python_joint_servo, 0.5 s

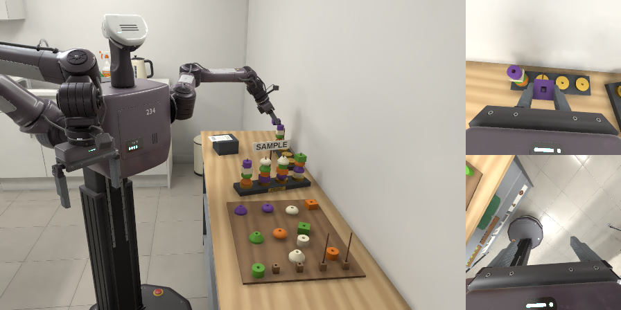R joints 9 137 19 129 -74 53 141, 331 -293 318, 0 0 -100, 0 -100 0, 110. L joints 76 133 -85 74 -52 16 -94, 115 841 189, 40 41 -82, 71 -70 0, 37. Torso joints 729. Base. Camera 994 -640 702, -57 73 -38, 78 62 3
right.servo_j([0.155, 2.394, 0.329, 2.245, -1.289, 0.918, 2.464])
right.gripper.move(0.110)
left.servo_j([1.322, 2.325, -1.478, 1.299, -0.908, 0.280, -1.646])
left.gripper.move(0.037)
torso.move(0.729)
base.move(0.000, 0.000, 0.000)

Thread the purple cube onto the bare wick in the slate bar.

right.servo_j([0.156, 2.396, 0.330, 2.243, -1.290, 0.921, 2.462])
left.servo_j([1.312, 2.188, -1.477, 1.140, -0.904, 0.290, -1.665])
left.gripper.move(0.027)
torso.move(0.728)
